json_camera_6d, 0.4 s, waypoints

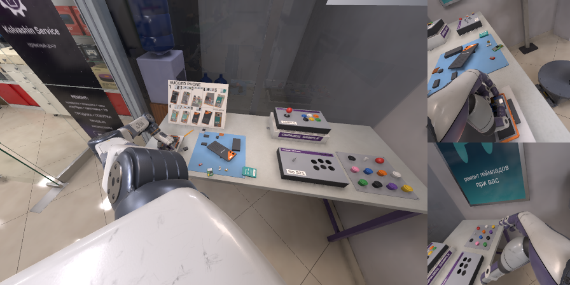R 475 130 229, 18 -18 97, 98 8 -17, 96, tips 15 -12 123, 21 106 124, 4 106 125, -13 107 122, -28 104 102. L -265 72 824, 1 90 44, -99 -6 15, 13, tips 17 -27 107, 17 -65 108, 6 -44 65, -10 -41 58, -22 -41 53. Base. Head 57 46. Camera 671, 0 -69 -72
{"right": {"position": [0.475, 0.130, 0.229], "rotation": [0.047, -0.980, -0.191, 0.982, 0.080, -0.169], "gripper": 0.096, "thumb": [0.015, -0.012, 0.123], "index": [0.021, 0.106, 0.124], "middle": [0.004, 0.106, 0.125], "ring": [-0.013, 0.107, 0.122], "little": [-0.028, 0.104, 0.102]}, "left": {"position": [-0.265, 0.072, 0.824], "rotation": [-0.161, 0.437, -0.885, -0.987, -0.060, 0.149], "gripper": 0.013, "thumb": [0.017, -0.027, 0.107], "index": [0.017, -0.065, 0.108], "middle": [0.006, -0.044, 0.065], "ring": [-0.010, -0.041, 0.058], "little": [-0.022, -0.041, 0.053]}, "base": [0.000, 0.000, 0.000], "head": [1.002, 0.804]}

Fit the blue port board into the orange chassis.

{"right": {"position": [0.475, 0.130, 0.228], "rotation": [0.047, -0.980, -0.191, 0.982, 0.080, -0.170], "gripper": 0.096, "thumb": [0.015, -0.012, 0.123], "index": [0.021, 0.106, 0.124], "middle": [0.004, 0.106, 0.125], "ring": [-0.013, 0.107, 0.122], "little": [-0.028, 0.104, 0.102]}, "left": {"position": [-0.265, 0.076, 0.829], "rotation": [-0.165, 0.466, -0.869, -0.986, -0.067, 0.151], "gripper": 0.000, "thumb": [0.017, -0.030, 0.106], "index": [0.018, -0.059, 0.106], "middle": [0.006, -0.045, 0.065], "ring": [-0.011, -0.042, 0.058], "little": [-0.021, -0.041, 0.052]}, "base": [0.000, 0.000, 0.000], "head": [1.002, 0.804]}
